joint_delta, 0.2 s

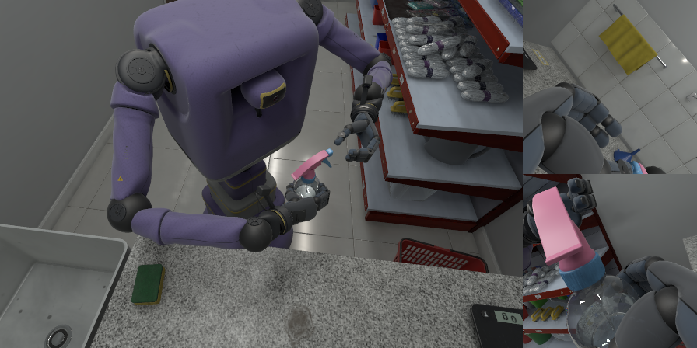R joints 52 39 -58 94 122 -53 4, 426 -53 181, -61 67 -42, 72 69 4, 59, tips 17 5 106, 26 79 107, 7 79 107. L joints 49 43 -53 124 43 -26 116, 453 25 308, -6 -100 -3, -99 6 13, 26, tips 17 -20 105, 26 -61 106, 7 -61 106. Torso joints 434. Camera 671 -374 774, -48 35 -80, 61 79 -1

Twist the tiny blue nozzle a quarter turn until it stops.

R500500500500500500500485t503538492i500470494m500483498 L478484522522449449531499t500500500i500500500m500500500
